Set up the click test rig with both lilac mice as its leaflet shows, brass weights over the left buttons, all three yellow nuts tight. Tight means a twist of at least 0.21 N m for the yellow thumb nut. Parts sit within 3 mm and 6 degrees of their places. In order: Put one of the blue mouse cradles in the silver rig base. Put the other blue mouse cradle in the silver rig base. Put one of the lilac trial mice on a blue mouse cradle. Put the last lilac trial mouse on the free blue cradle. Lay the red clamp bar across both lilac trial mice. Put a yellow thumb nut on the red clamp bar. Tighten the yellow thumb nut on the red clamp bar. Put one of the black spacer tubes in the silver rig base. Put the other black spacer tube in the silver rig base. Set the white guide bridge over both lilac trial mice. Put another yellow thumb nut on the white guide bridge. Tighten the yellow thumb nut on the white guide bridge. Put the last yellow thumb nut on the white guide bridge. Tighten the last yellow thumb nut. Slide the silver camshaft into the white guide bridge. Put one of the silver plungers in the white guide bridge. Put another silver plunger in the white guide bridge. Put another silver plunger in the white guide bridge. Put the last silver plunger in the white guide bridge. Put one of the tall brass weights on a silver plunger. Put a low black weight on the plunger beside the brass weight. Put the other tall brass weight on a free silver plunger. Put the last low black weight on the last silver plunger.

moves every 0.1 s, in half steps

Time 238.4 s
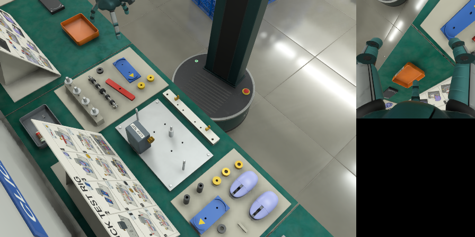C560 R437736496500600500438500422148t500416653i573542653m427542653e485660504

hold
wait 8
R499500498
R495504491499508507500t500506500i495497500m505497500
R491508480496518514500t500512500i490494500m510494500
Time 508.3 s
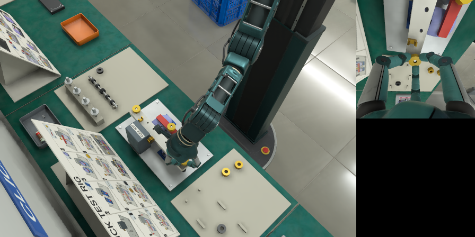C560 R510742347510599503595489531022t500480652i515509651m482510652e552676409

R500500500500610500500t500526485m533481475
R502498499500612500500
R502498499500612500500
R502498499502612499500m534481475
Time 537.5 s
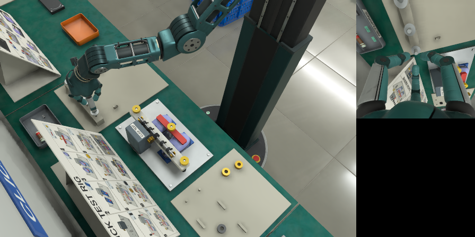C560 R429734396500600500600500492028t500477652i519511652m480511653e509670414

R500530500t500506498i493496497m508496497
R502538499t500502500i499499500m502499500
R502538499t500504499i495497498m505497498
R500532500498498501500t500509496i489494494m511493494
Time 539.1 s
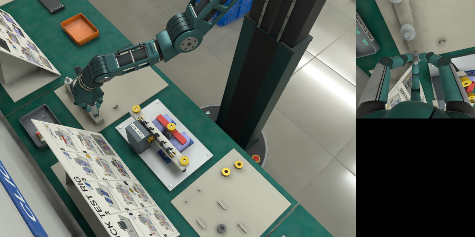C560 R429746396500600500600500493017t500484653i515508653m485508653e507668414

Rt500505500i495497499m505497499
Rt500505500i495497499m505497499
Rt500503500i499499500m501499500
Rt500504497i493496496m507496496
Rt500509495i487493492m513493492
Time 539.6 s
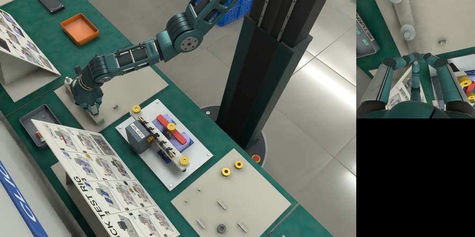C560 R429746396500600500600500493008t500488652i511506653m489506653e507668414

Rt500513493i483490489m517490489
R500496500
R500492500
R500484500
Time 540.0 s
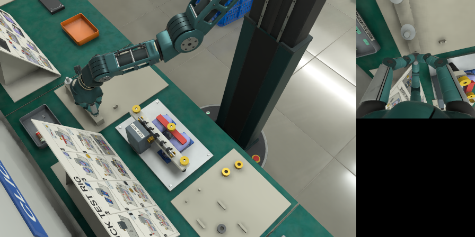C560 R429745396500600500600500493006t500489652i510506652m490506652e507668414

R500476500
R500468500
R500464500
R500468500
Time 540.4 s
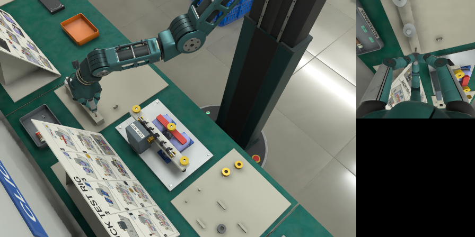C560 R429738396500600500600500493006t500489652i510506652m490506652e509670415

R500476500
R500486500
hold
hold
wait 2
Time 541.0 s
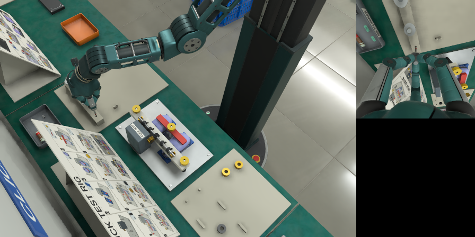C560 R429735396500600500600500493006t500489652i510506652m490506652e509670415

hold
R498500501
hold
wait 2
R500482500
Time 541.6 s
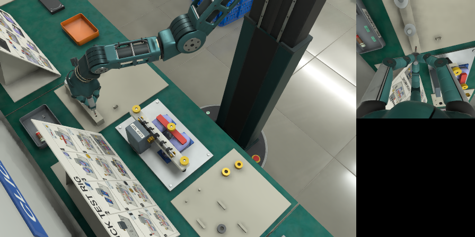C560 R429735397500600500600500493006t500489652i510506652m490506652e509670415

R502462499
R510444494
R524434488
R549442474501500502500
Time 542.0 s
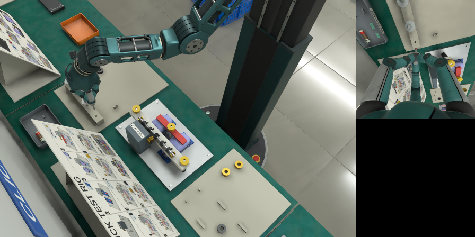C560 R431724395499600500600501493006t500489652i510506652m490506652e512671415

R576458462
R589472454501500502500
R592482454
R592490454500502503500
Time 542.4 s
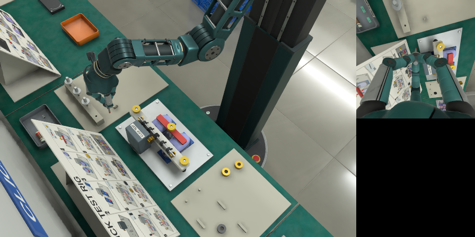C560 R449717386497600500600503493006t500489652i510506652m490506652e525677413

R591494452500502503500
R593498453501500502500
R593498453501500502500
R593496453500500503500
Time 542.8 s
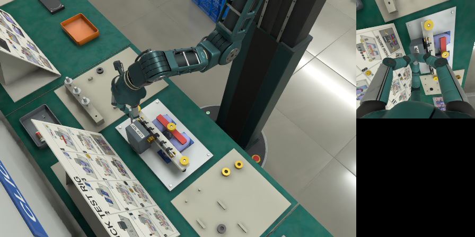C560 R469716376494600501599506492006t500489652i510506652m490506652e538681414

R591496452500500503500
R591500452501500502500
R591504452501500502500
R588514455
